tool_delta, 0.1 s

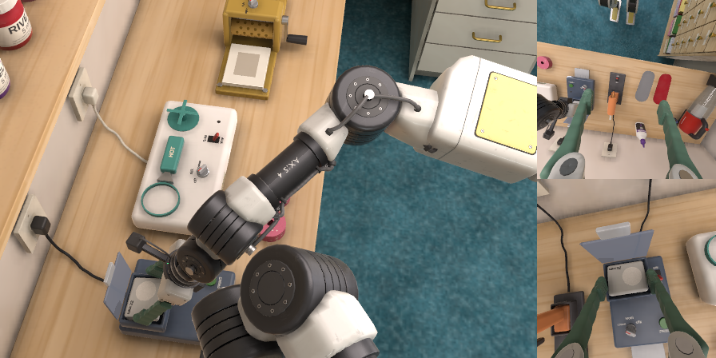R -201 1125 459, -49 87 7, 15 0 99, 78. L -21 850 205, 0 100 0, -15 0 -99, 124. Camera 1222, 1 85 53, 100 -1 0

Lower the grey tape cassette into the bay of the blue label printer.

R495501507500500500482 L500500500
